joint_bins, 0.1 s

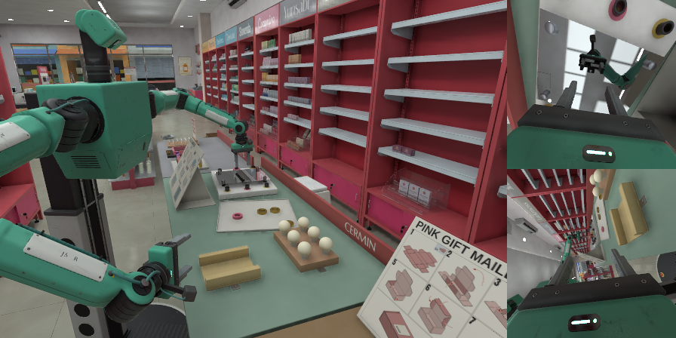R joints 56 86 -100 105 3 56 -46, 412 -349 183, 22 96 -16, 0 -16 -99, 74. L joints 91 88 -114 97 86 -66 -55, 441 618 126, 1 1 -100, -90 -44 -1, 56. Torso joints 751. Base. Camera 646 -1005 618, -8 95 -30, 100 8 -2

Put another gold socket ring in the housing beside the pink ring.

128 128 128 128 128 128 128 172 126 121 130 134 124 128 131 129 128 128 128 128
